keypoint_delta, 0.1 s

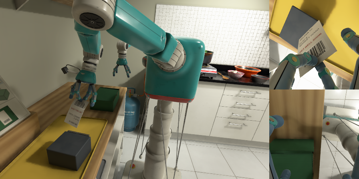R -78 332 1133, 0 100 0, 66 0 -75, 126, tips 0 -64 121, 84 0 118, 0 84 118, -70 0 119. L -204 293 571, -18 92 -34, -88 1 48, 106, tips 0 60 123, 2 0 119, 0 -59 123, -8 0 124. Base. Camera 1303, 3 37 93, 100 -7 0

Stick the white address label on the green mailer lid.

R500500499t500500500i500500500m500500500r500500500 L502500503495500503502501497t500500500i490500492m500500500r502500499 B500500500
